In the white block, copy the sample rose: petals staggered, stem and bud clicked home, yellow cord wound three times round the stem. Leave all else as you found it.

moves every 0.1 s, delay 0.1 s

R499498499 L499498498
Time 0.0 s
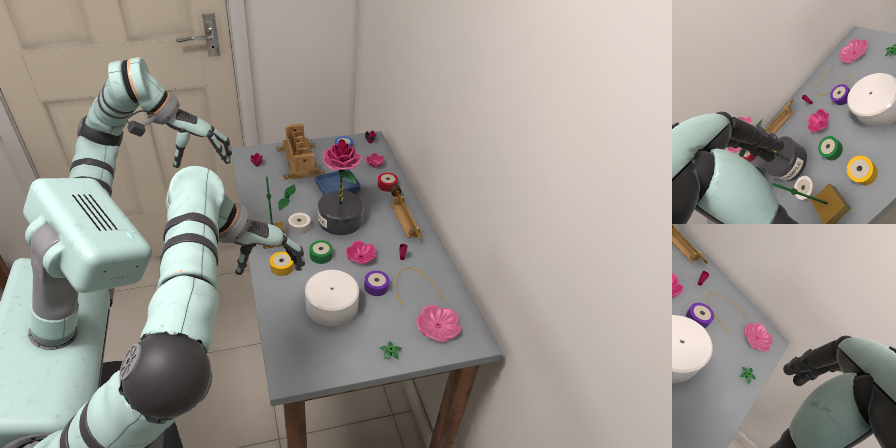C542 R474669410500600500598500520080t513490603i518589604m503590605e456628330 L436659474500600500402500480081t513510603i518411604m503410605e372663507

R498495498 L498495498
R497488498500500499500e494489500 L496488498500500499500e498491499
R497480498e490478499 L496480498e494481499
R495473498501500499500e488472500 L495473498501500499500e493473498
R496471498e489473500 L496470497e495471497
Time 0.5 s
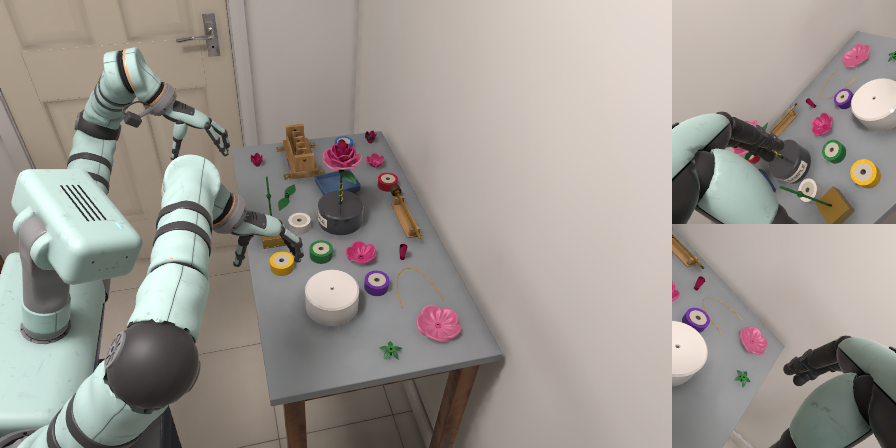C542 R473661410501600500598499520080t513490603i518589604m503590605e451619330 L434651474501600500402501480081t513510603i518411604m503410605e370656506

R499475498e491477501 L499474498e494472497
R502480499e494479501 L501479499e491475497
R502482499e495480502 L501482499e491476498
R500480499e494479502 L500480499e492475498
R499480499e494479502 L499479499e492475497
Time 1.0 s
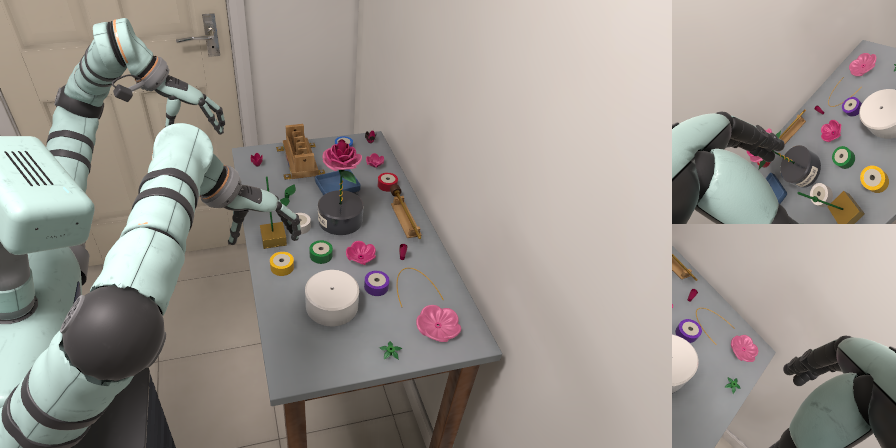C542 R473649410501600500598499520080t513490603i518589604m503590605e446606330 L435639474501600501402501480081t513510603i518411604m503410605e366641505

R500481499e495480502 L499480498e492475497
R501482498500500500500e495481502 L500481499500500500500e492475497
R502485499e496482502 L502484499e492476498
R502491499500500501500e498486502 L502490499e493481499
R501498499 L501497499500500500500e496491500
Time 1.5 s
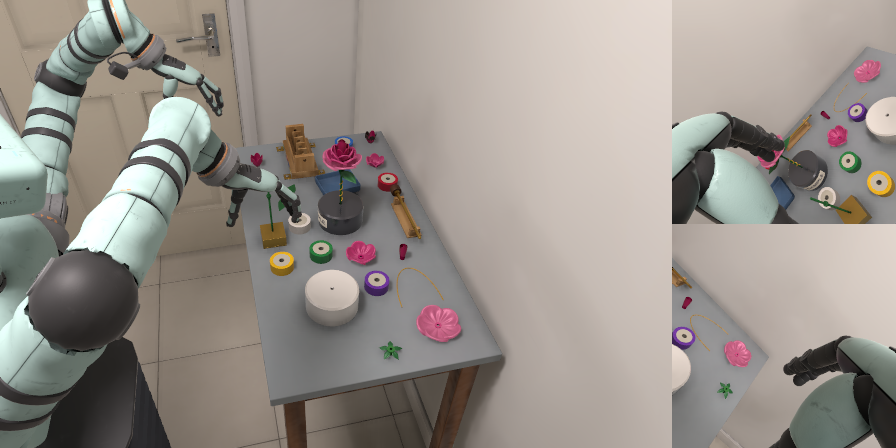C542 R474641410500600500598500520080t513490603i518589604m503590605e443595330 L435631474500600500402501480081t513510603i518411604m503410605e361628503

hold
L500498499
hold
L498497498500500500500
hold
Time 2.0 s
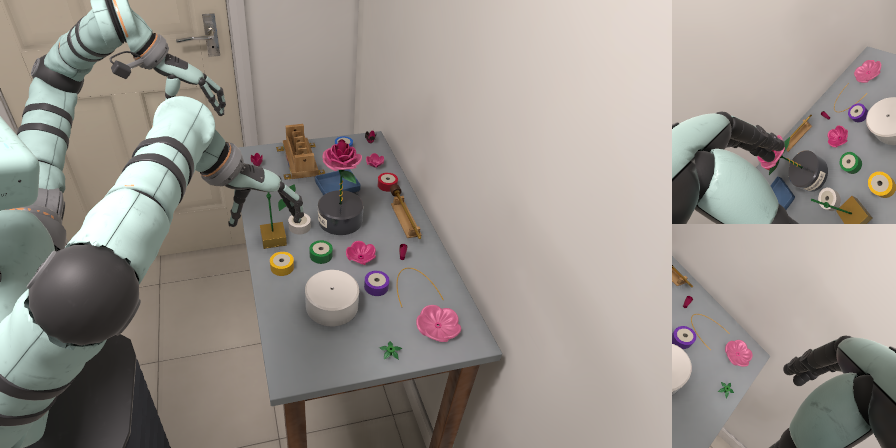C542 R474641411500600500598500520080t513490603i518589604m503590605e443595330 L436631474500600500402500480081t513510603i518411604m503410605e361628503

R496499500502500502500
R493503503505500506500
R489507506508500511500e508507497
R484509510512501516500e510509495
R478509513516502521500e514513492
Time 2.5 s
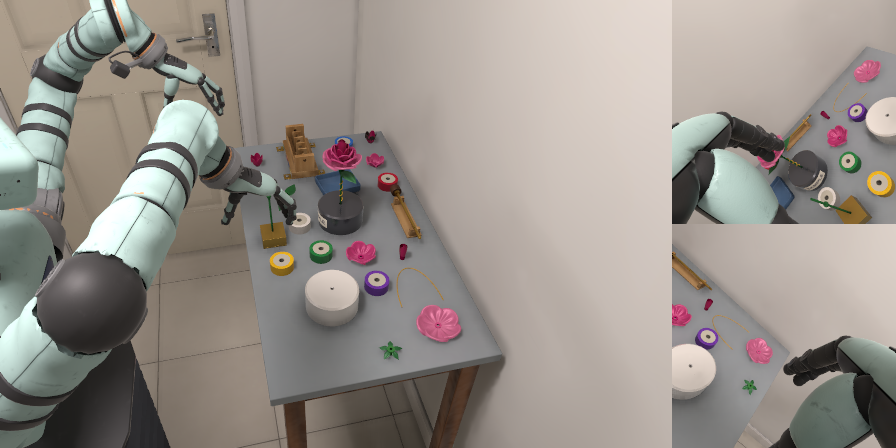C542 R469645414484598512597513520080t513490603i518589604m503590605e447598329 L436631474500600500402500480081t513510603i518411604m503410605e361628503

R472505514520504527500e518518489
R468500515523506533500e520521486
R467491516525508539500e521525484
R469480514527511545500e522529481
R474467511527515552500e522533478
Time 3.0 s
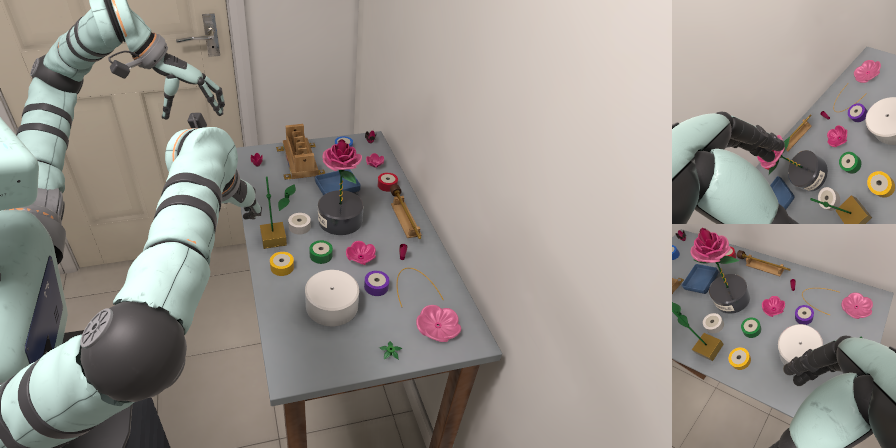C542 R451642425436556554575562524080t513490603i518589604m503590605e457610321 L435631474500600500402500480081t513510603i518411604m503410605e361628503

R484455505526518558500e521536476
R498446496525520564500e519540472
R516440486524520569500e516542471
R536442476522520573500e513546469
R554450465520519577500e508545466
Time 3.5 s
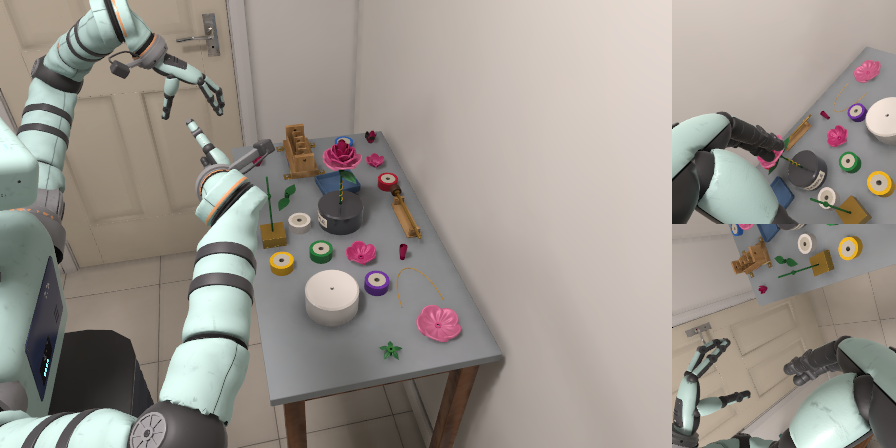C542 R456610423464450579486586549080t513490603i518589604m503590605e465629305 L436631474500600500402500480081t513510603i518411604m503410605e361628503

R568463455518518580500e503545464
R578480446518517581500e499545466
R581499439518517580500
R579519434518517579500
R572535430519519576500e487532468
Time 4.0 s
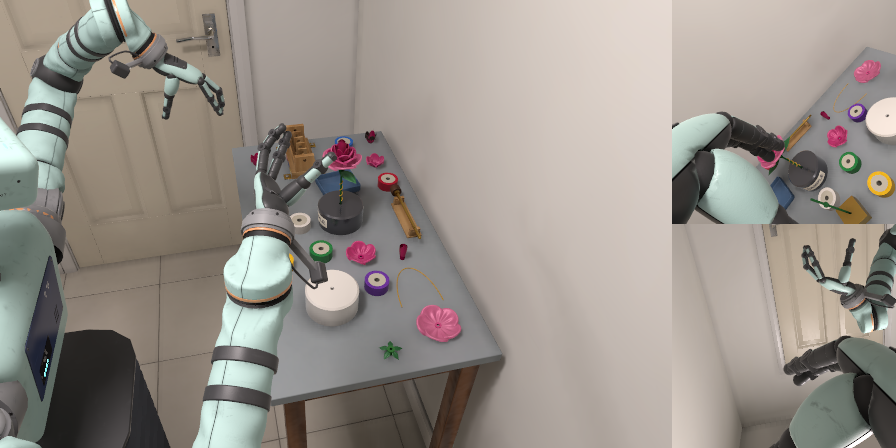C542 R501604392577462552441489580080t513490603i518589604m503590605e462648285 L435631474500600500402500480081t513510603i518411604m503410605e361628503

R559547429517521572500e485527470
R541554430515521567500e483518473
R523557433513522561500e482513475
R507555438510522555500e482509477
R494552443507521550500e483505480
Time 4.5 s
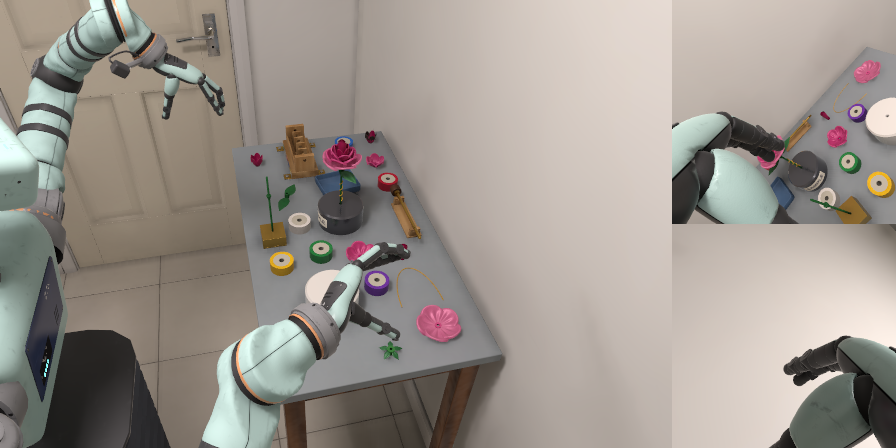C542 R521637355578559520526440576080t513490603i518589604m503590605e452658270 L436631474500600500402500480081t513510603i518411604m503410605e361628503

R484546448504520545500e484502483
R477539454502518539500e485501485
R473531460500516534500e486499487
R472524465498514529500e488498489
R473518469497512524500e489496491
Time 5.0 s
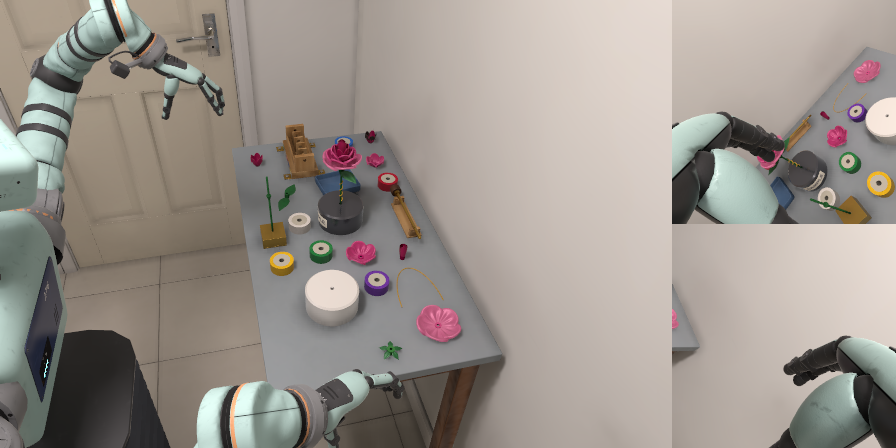C542 R507659330526596507579475556080t513490603i518589604m503590605e443659261 L436631474500600500402500480081t513510603i518411604m503410605e361628503

R476514474497510519500e491497493
R480508480497508515500e494497495
R485506485497506511500e497497498
R490503490498504507500e498497499
R493500494499502504500e499500499
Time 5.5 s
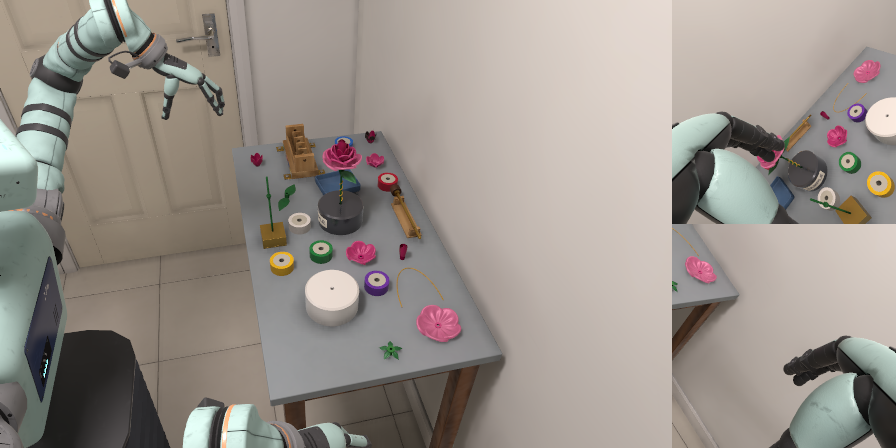C542 R497664320502600501590498545080t513490603i518589604m503590605e439658257 L436631474500600500402500480081t513510603i518411604m503410605e361628503

Re501500501
hold
hold
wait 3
R498498500
R498497499
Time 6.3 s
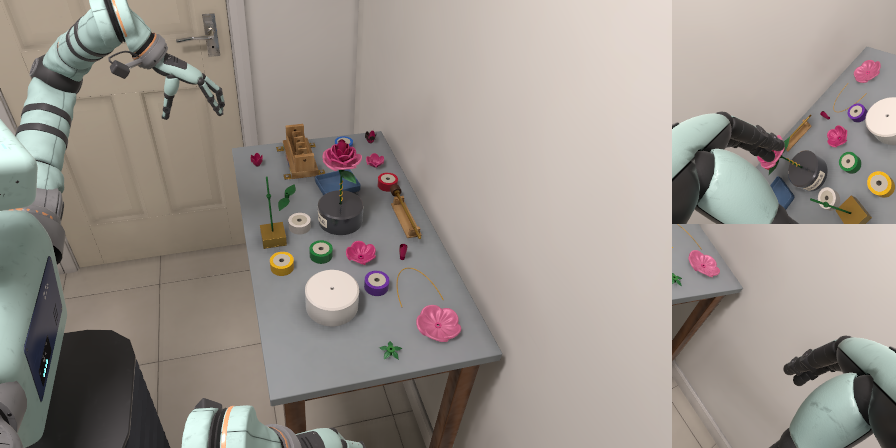C542 R497665320500600500590500544080t513490603i518589604m503590605e438658257 L436631474500600500402500480081t513510603i518411604m503410605e361628503

hold
hold
R499499500
L499501502500501500500
L496509510500505502500
L492522520500511503500
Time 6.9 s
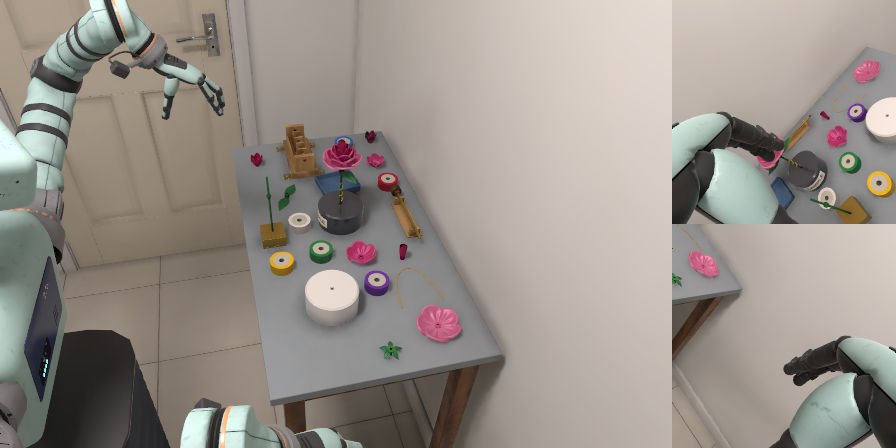C542 R497664320500600500590500544080t513490603i518589604m503590605e438657257 L435632475500600500402500482081t513510603i518411604m503410605e360630504

L489535528500517503500
L487545531500521502500e477542509
L487550528500524500500e480547507
L490548521499523499500e481542503
L492540512499519497500
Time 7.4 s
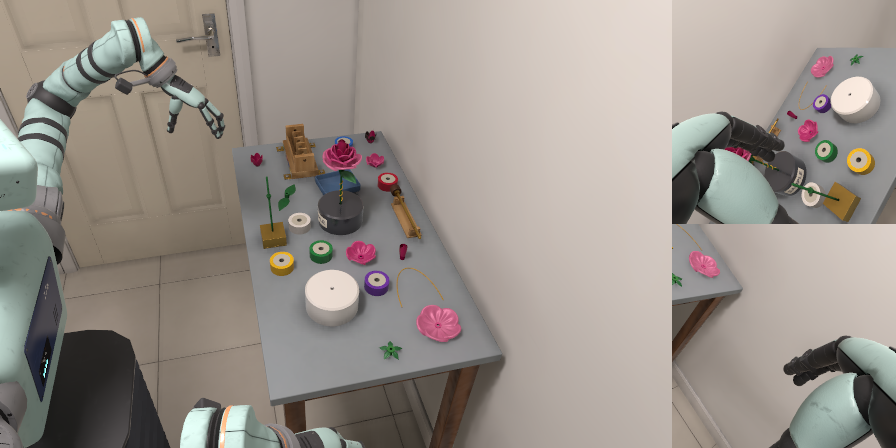C542 R496664320500600500590500544080t513490603i518589604m503590605e438657257 L430655489497600501402497519081t513510603i518411604m503410605e348652508

L495525505499512497500
L497510501500506499500
hold
L499498499500500500500
hold
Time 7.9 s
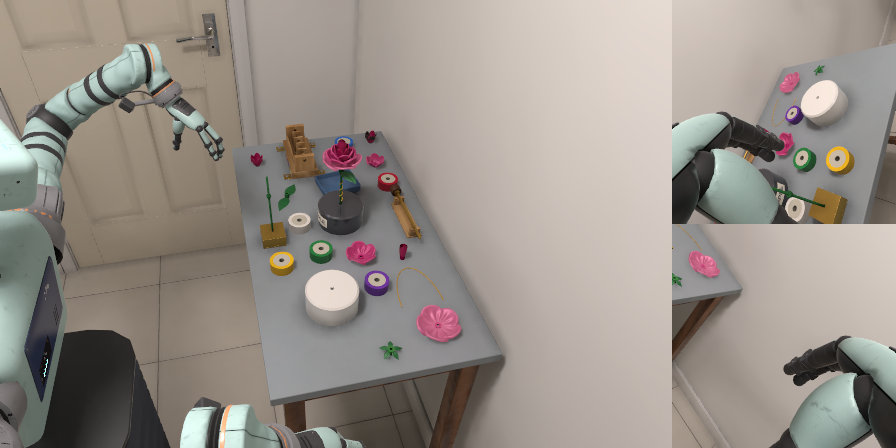C542 R496664320500600500590500544080t513490603i518589604m503590605e438657257 L429665492500600500406500534081t513510603i518411604m503410605e346658508

hold
hold
hold
L498497499
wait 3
B504500500
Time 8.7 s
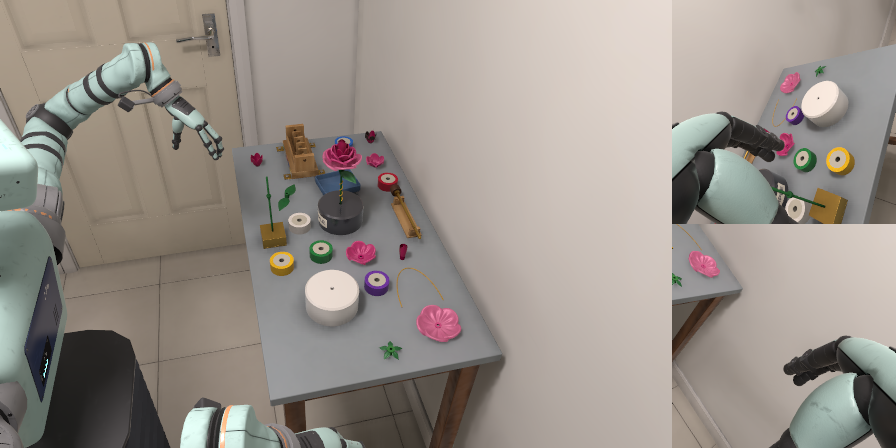C542 R496664320500600500590500544080t513490603i518589604m503590605e438657257 L428664492500600500406500534081t513510603i518411604m503410605e346658508

B516501501
B530502503
B542503504
B551503504
B555503504
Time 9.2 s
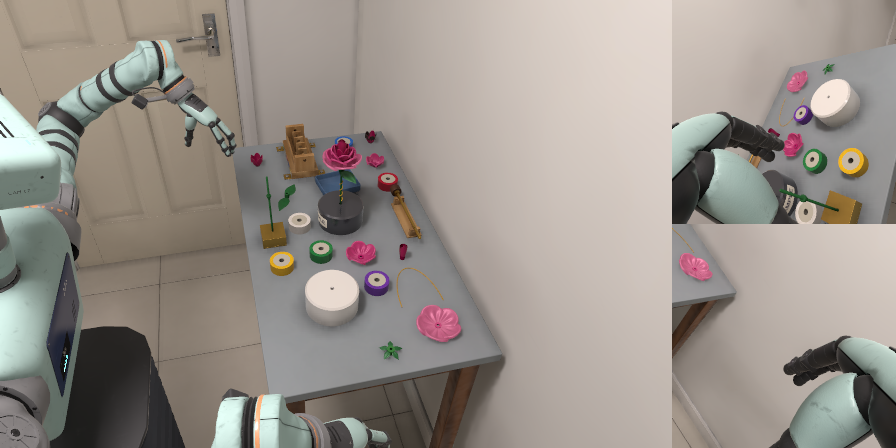C542 R510664325500600500589499545080t513490603i518589604m503590605e457658263 L441664496500600500406500533081t513510603i518411604m503410605e362658512

B552503504
B545503504
B535503503
B521502502
hold
